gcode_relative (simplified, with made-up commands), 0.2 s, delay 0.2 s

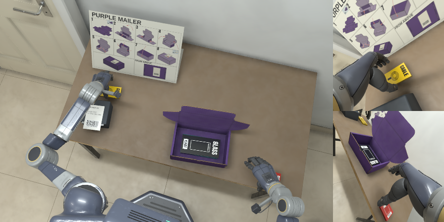R 378 -324 936, 11 9 -99, 76 63 14, 96, tips 15 -11 123, 21 102 125, 4 104 125, -13 105 122, -28 101 104. L 588 390 838, 2 0 -100, -99 -17 -2, 75, tips 15 -2 124, 21 -92 126, 4 -92 125, -12 -92 122, -27 -90 109. Base. Camera 107 -60 2279, 30 10 -95, 31 -95 -1

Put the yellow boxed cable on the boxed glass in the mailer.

T2 G91 G1 X0.4 Y2.3 Z-12.9 A-0.2 B1.5 C0.5 S74.5
